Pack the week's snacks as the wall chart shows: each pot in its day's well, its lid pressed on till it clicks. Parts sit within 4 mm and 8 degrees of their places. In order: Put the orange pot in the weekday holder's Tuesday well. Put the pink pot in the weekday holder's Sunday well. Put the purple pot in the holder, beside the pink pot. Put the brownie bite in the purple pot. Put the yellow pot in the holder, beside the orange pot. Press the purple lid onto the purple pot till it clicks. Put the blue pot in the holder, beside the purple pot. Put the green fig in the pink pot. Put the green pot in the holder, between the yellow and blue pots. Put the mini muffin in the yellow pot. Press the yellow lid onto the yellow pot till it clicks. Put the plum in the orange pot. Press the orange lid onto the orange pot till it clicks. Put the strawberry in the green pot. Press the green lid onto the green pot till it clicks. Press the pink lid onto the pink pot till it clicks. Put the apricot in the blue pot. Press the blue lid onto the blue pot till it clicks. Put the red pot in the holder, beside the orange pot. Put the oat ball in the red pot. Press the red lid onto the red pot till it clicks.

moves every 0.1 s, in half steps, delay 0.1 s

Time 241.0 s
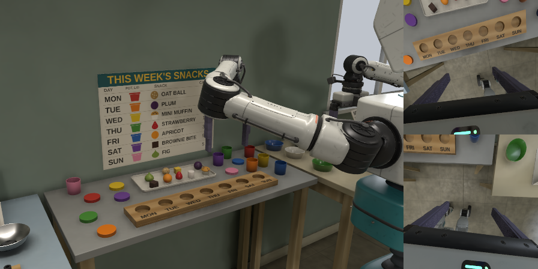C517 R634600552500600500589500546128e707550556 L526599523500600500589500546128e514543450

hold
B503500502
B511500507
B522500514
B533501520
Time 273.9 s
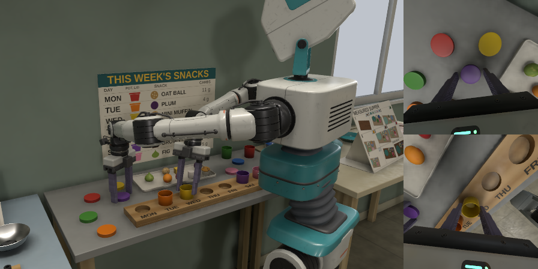C517 R492650541489597479589500455052e556566601 L431660548500600500544500590075e468574485

hold
hold
hold
hold
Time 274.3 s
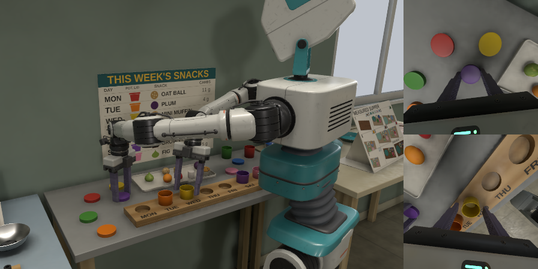C517 R492650541489597478589500455072e556566601 L431660548500600500544500590058e468574485

hold
R500494500
R500482500 L500500500500500500490
R505460504502502499500 L500492500
R514436510502504499500 L501480502
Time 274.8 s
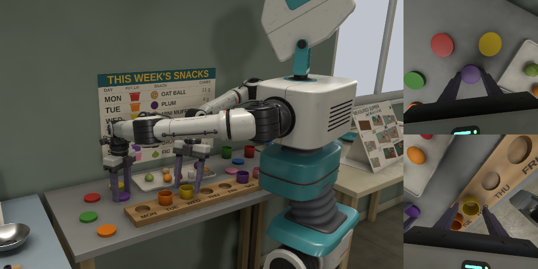C517 R492647542490597479589500455072e556565601 L431660548500600500544500590058e468574485

R536438524503510498500 L512460504
R563462544507518496500 L529440507499498498500
R584486557510522493500e547456552 L551436511498494497500
R590498562509524492500e555458552 L578446520497490495500
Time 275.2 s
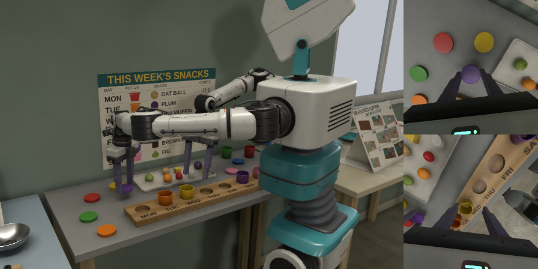C517 R502636549489598484584500446072e562555609 L436649550500600500543500590058e467570483

R591504564509526492500e558468550 L598464523496488493500e501478502
R593506563510526491500 L604480526497486492500
R593504563509526489500 L606488525497486492500
R594504565508528487500 L607490527496486491500
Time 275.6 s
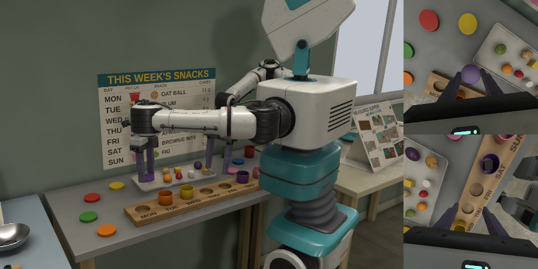C517 R522636563492599493572501431072e574548620 L457642555504600498534500594058e466566483

R592504566508528487500 L607490527498486489500
R592506566508528487500e566482533 L607492527499484491500
R594506565508530487500e572482531 L607492527499484491500
R593504563508530487500 L607490527499484491500
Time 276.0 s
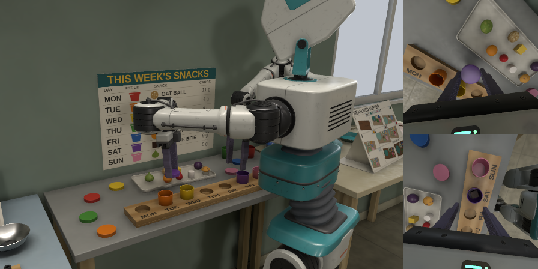C517 R542637578499600500556500417072e589544629 L481640562510599497523500597058e467566488

R593504563505528487500 L606490528499484491500
R594504565504528485500 L607490527499486491500
R592504566504528485500 L607490527499486491500
R591504564505526487500e589502510 L607492527499484491500
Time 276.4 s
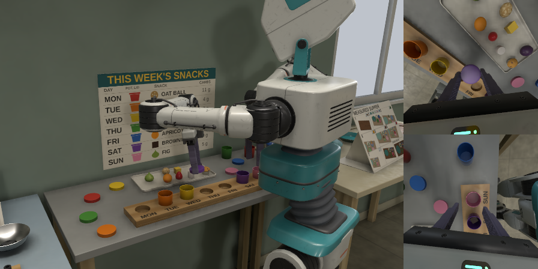C517 R563638592509600503536500407072e607543635 L504638568517599498512500599058e470566497

R591506564505526487500e595504506 L608494528499484491500e522498550
R591506564503526486500e603528503 L607496527500486493500
R589510561501522487500e604542497 L600500527500488493500
R581514556502520489500e597548490 L593506524500490493500
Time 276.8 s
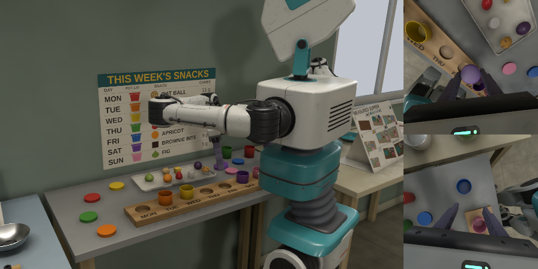C517 R582639606518598502517499401072e630546637 L528637574522598499500501600058e475566508

R565514546503516491500e573542487 L576508519501490494500
R543512531503510493500 L549508513502494496500
R523506516502504496500 L526506507
R509502506
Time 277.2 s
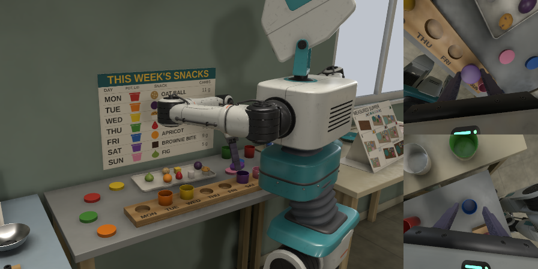C517 R594642615523597501507500400072e647555635 L542639578525597501494500600058e480568517

hold
L500500500
hold
R500506500 L504504499
R501514502499502498500 L512510499500498500500
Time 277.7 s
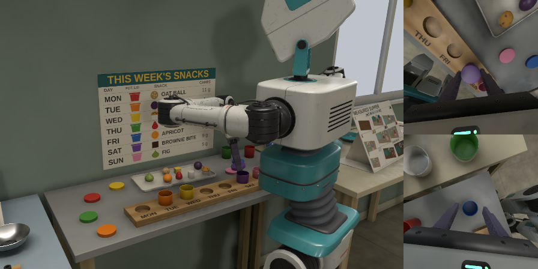C517 R595642615523597502507500400072e648555635 L543639578526597501494500600058e481569517

R501526502 L516516502
R500540500500500500500e496520505 L514518503
R500540500e493522504 L510518501
R500530500e497518502 L507514500
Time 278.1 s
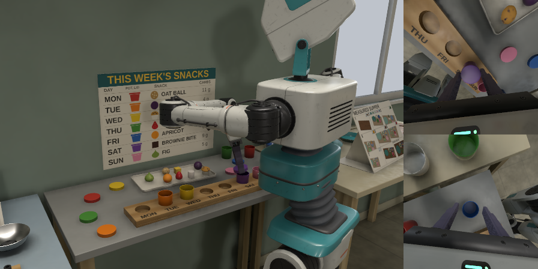C517 R595647615524597501506500400072e647558636 L546642579525597501494500600058e482570519

R498518501501500502475e498508501 L504510499
L507504500
L508502502500500507500
L504504499499500520500
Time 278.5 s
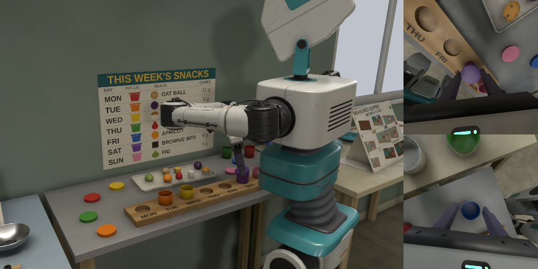C517 R595652615524597502506500400069e646560636 L547644579526597502494500600058e483571520

L502506499498500530500
L500508500499500534500
R500500500500500500494 L498512501499500527500
L498514501499500513500
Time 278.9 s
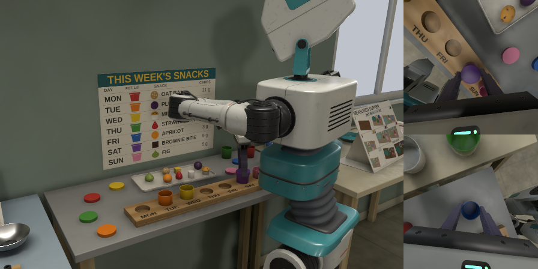C517 R595652615524597502506500400052e646560636 L548646579506600500494500600058e490566528

L497514499
R500500500 L497514499
L497512499
L500502500
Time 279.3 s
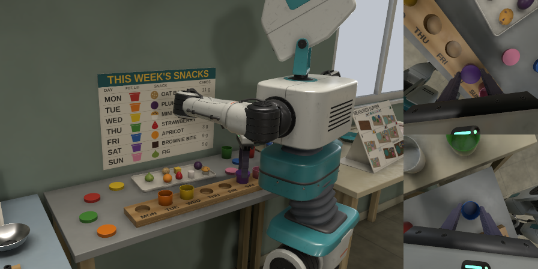C517 R595652615524597502506500400052e646560636 L548647579500600500494500600058e492565530

L500500500
hold
hold
L500500500500500500517
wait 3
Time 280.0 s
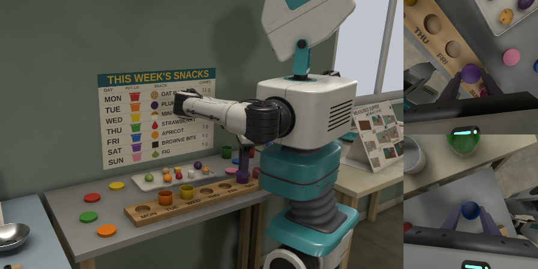C517 R595652615524597502506500400052e646560636 L548647579500600500493500600058e492565530

hold
hold
L497494499
L496482501
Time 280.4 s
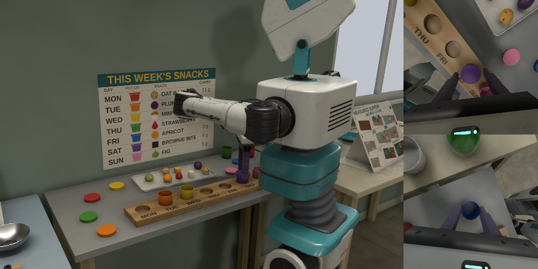C517 R595652615524597502506500400052e646560636 L548647579500600500494500600075e492565530

R500494500 L479474502500498500477
R500482500 L455470504500496500500
R497462499 L430476506501488497500
R494438494 L412490509501478494500
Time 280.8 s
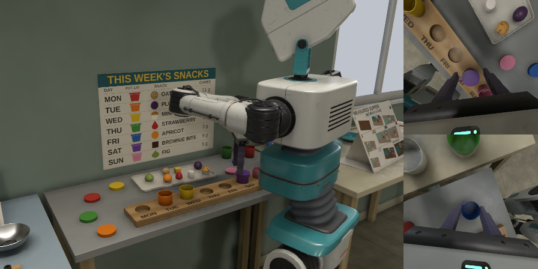C517 R595649615524597502506500400052e647559636 L540641579500600500491500600075e489562527

R477430484 L403500510500472493500
R453440466 L400504509500468493500
R432454452e404460519 L400504509503466493500
R422468444 L402502508503466493500
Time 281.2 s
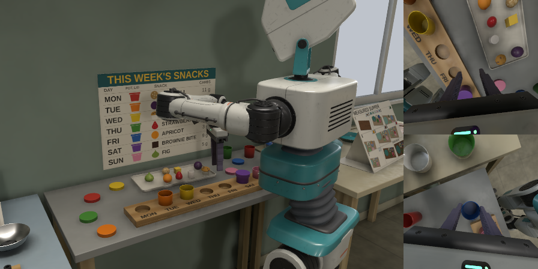C517 R588635610524597502506501400052e642555637 L519641581506600501469501595052e480563516

R419474441 L405502509503466493500
R419476441 L407502509504466495500
R419478441 L406502508506466494500
R418478439e397478480 L406502508506466494500
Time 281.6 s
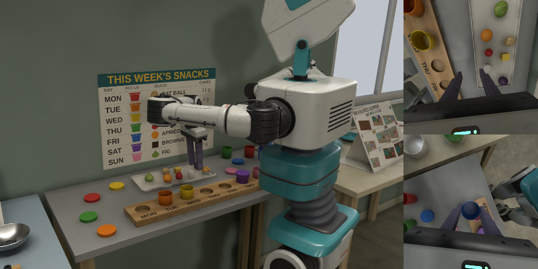C517 R570629597524597502506501400052e617548638 L498641583510599506445501584052e474565507

R417476440e402476472 L405502509505466497500
R419476444 L403502510505466497500
R420480443 L403504510507468496500
R418486442 L400506509507468496500
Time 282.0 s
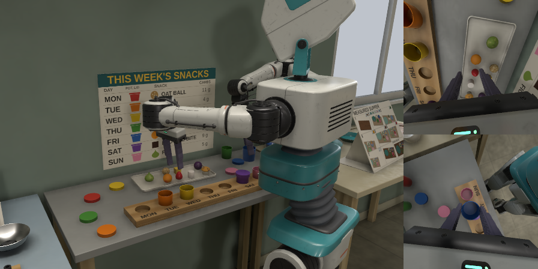C517 R552624583524597502506500400052e594543631 L476642584512598513425501567052e472567501

R423508446 L405510509505468497500
R433542451 L415512509506472498500
R445564462 L433512509504480499500
R457570471 L456510506503488501500
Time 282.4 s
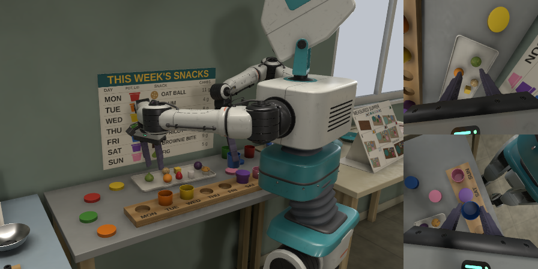C517 R537629571525597502506500400052e576546621 L456644585512597520413501548052e472570501

R469560480 L478506503503494501500
R482542488 L491502501
R490524492
hold
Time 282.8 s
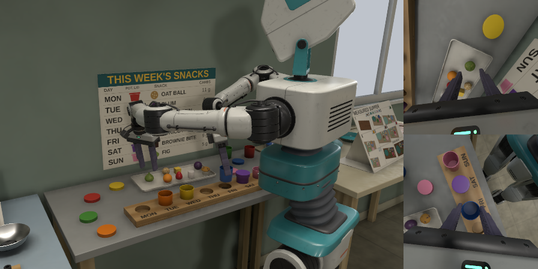C517 R530640567524597502506500400052e567553615 L452645586511597521411501545052e473571502

hold
hold
R500506500 L500504500
R498514501 L502512499498498501500
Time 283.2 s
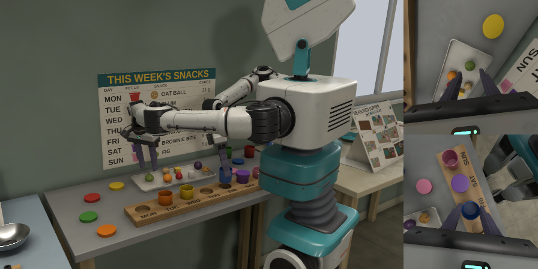C517 R530641567524597502506500400052e567554615 L452645586511597521411500545052e473571502

R498524501 L503526501
R499528498 L503536501500500500500
R500526500 L500540500
R500522500 L500536500
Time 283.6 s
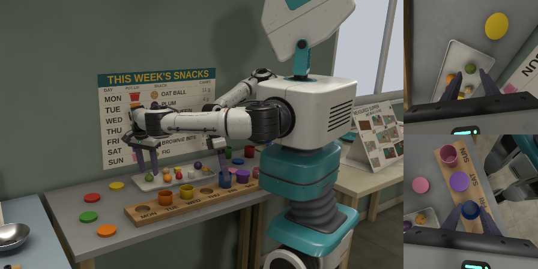C517 R530646567524597502506500400052e566557614 L452651586511597521410500544052e473573503

R500518500 L500528500
R500514500 L500516500
R500508500 L500508500
hold
